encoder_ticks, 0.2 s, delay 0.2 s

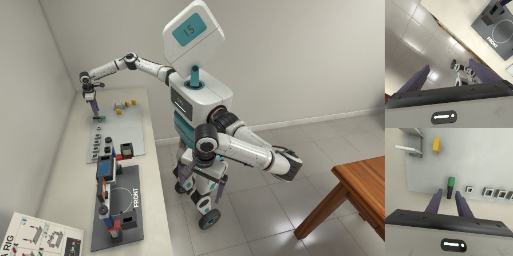R joints 105 65 -124 60 -74 75 10, 479 -580 98, 0 0 -100, 33 95 0, 42. L joints 167 79 -134 111 -66 115 -119, 316 416 348, 0 0 -100, 48 -88 0, 128. Torso joints 398. Base. Camera 572 711 989, -43 -61 -67, -84 55 4
3237,2790,637,2733,1206,2902,2164,42,3953,2946,518,3313,1295,3361,691,128,398,0,0,2048

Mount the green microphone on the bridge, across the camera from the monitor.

3205,2780,639,2727,1216,2880,2171,42,3952,2946,518,3312,1295,3360,691,128,398,0,0,2048
